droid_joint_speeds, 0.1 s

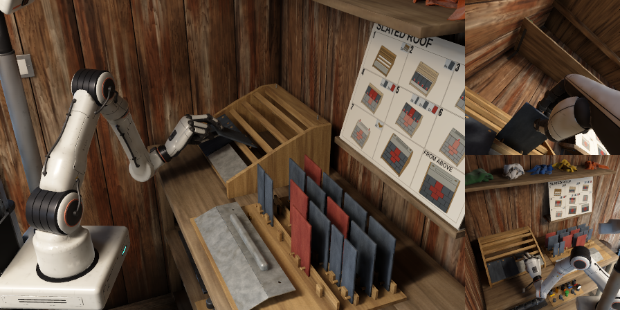R joints -74 39 118 89 -125 25, 430 562 180, 91 38 -19, 17 9 98, 0, tips 22 56 176, 33 78 178, 9 77 178, -15 61 79, -31 59 72. Torso joints 463. Base. Camera 647 -1070 928, -9 88 -46, 100 8 -4

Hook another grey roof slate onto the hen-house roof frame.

[0.05, 0.08, 0.02, -0.08, -0.07, 0.14, 1.00, 0.000, 0.000, 0.000, 0.000, 0.000, 0.000, 0.000, 0.000, 0.000, 0.000, 0.000, 0.000, 0.000, 0.000, 0.000, 0.000, 0.000, 0.000, 0.00]
